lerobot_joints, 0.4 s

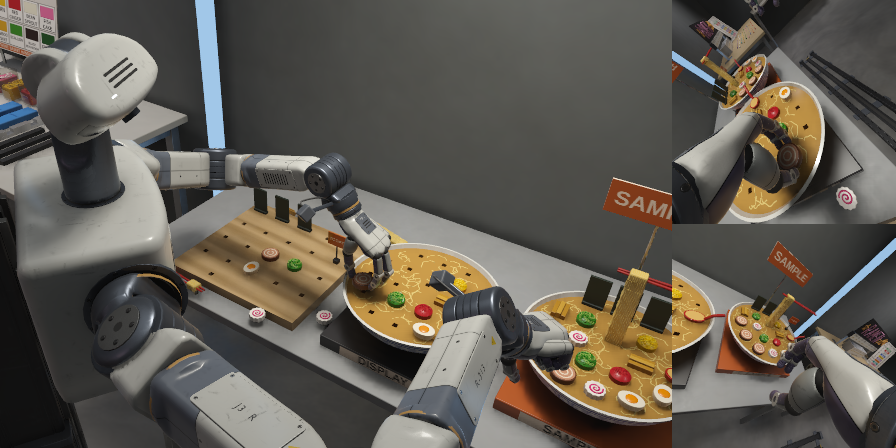R joints 122 72 -123 114 62 -46 50, 580 -328 229, 21 2 -98, 97 9 21, 35, tips 15 22 125, 24 71 125, 7 71 125, -10 40 66, -22 39 60. L joints 57 37 -58 111 65 -71 5, 512 59 124, 0 1 -100, -54 84 0, 35, tips 15 -20 124, 24 -70 126, 6 -70 125, -10 -43 56, -22 -42 51. Torso joints 695. Base. Camera 44 -757 888, 36 74 -56, 91 -42 3
{"right_j1.pos": 121.9, "right_j2.pos": 71.8, "right_j3.pos": -122.7, "right_j4.pos": 114.2, "right_j5.pos": 62.0, "right_j6.pos": -46.2, "right_j7.pos": 50.2, "right_grip.pos": 36, "right_thumb_x.pos": 15.1, "right_thumb_y.pos": 21.5, "right_thumb_z.pos": 124.5, "right_index_x.pos": 24.3, "right_index_y.pos": 71.5, "right_index_z.pos": 125.3, "right_middle_x.pos": 6.9, "right_middle_y.pos": 71.0, "right_middle_z.pos": 124.8, "right_ring_x.pos": -10.1, "right_ring_y.pos": 40.3, "right_ring_z.pos": 65.8, "right_little_x.pos": -21.5, "right_little_y.pos": 39.4, "right_little_z.pos": 59.6, "left_j1.pos": 57.4, "left_j2.pos": 37.4, "left_j3.pos": -58.2, "left_j4.pos": 110.8, "left_j5.pos": 65.4, "left_j6.pos": -71.3, "left_j7.pos": 5.2, "left_grip.pos": 36, "left_thumb_x.pos": 15.3, "left_thumb_y.pos": -19.8, "left_thumb_z.pos": 124.2, "left_index_x.pos": 24.4, "left_index_y.pos": -69.9, "left_index_z.pos": 125.6, "left_middle_x.pos": 6.5, "left_middle_y.pos": -69.5, "left_middle_z.pos": 125.0, "left_ring_x.pos": -10.0, "left_ring_y.pos": -43.3, "left_ring_z.pos": 55.7, "left_little_x.pos": -21.8, "left_little_y.pos": -41.7, "left_little_z.pos": 51.0, "t1.pos": 694.8, "forward.pos": 0.0, "left.pos": 0.0, "turn_left.pos": 0.0}

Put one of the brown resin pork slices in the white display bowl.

{"right_j1.pos": 121.9, "right_j2.pos": 71.8, "right_j3.pos": -122.8, "right_j4.pos": 114.2, "right_j5.pos": 62.0, "right_j6.pos": -46.2, "right_j7.pos": 50.2, "right_grip.pos": 36, "right_thumb_x.pos": 15.1, "right_thumb_y.pos": 21.3, "right_thumb_z.pos": 124.6, "right_index_x.pos": 24.3, "right_index_y.pos": 70.9, "right_index_z.pos": 125.3, "right_middle_x.pos": 6.9, "right_middle_y.pos": 70.6, "right_middle_z.pos": 124.9, "right_ring_x.pos": -10.1, "right_ring_y.pos": 40.2, "right_ring_z.pos": 65.5, "right_little_x.pos": -21.1, "right_little_y.pos": 39.5, "right_little_z.pos": 59.1, "left_j1.pos": 56.8, "left_j2.pos": 37.5, "left_j3.pos": -58.0, "left_j4.pos": 110.1, "left_j5.pos": 65.9, "left_j6.pos": -70.3, "left_j7.pos": 4.5, "left_grip.pos": 21, "left_thumb_x.pos": 18.3, "left_thumb_y.pos": -44.0, "left_thumb_z.pos": 118.2, "left_index_x.pos": 22.4, "left_index_y.pos": -56.2, "left_index_z.pos": 121.8, "left_middle_x.pos": 6.1, "left_middle_y.pos": -60.2, "left_middle_z.pos": 122.0, "left_ring_x.pos": -10.1, "left_ring_y.pos": -43.6, "left_ring_z.pos": 55.5, "left_little_x.pos": -21.4, "left_little_y.pos": -41.7, "left_little_z.pos": 51.1, "t1.pos": 694.8, "forward.pos": 0.0, "left.pos": 0.0, "turn_left.pos": 0.0}
